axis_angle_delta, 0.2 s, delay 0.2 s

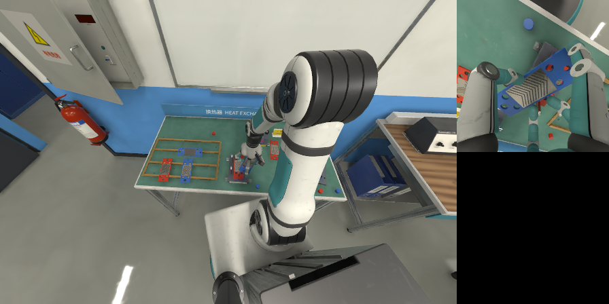R 409 -65 119, 0 0 -100, 74 67 0, 54, tips 0 -36 138, 89 -29 145, 19 28 137, -19 29 138, -89 -29 145. Base. Camera 11 167 828, 56 -16 -82, -27 -96 0

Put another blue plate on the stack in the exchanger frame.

position: 2.1 4.8 0.0; rotation: 0.00 0.01 1.00 25.9; gripper: 3.9; thumb: 0.0 1.5 -0.9; index: 0.0 0.0 0.0; middle: 0.0 -1.2 -0.4; ring: 0.0 -1.1 -0.4; little: 0.0 0.0 0.0
base: 0.0 0.0 0.0
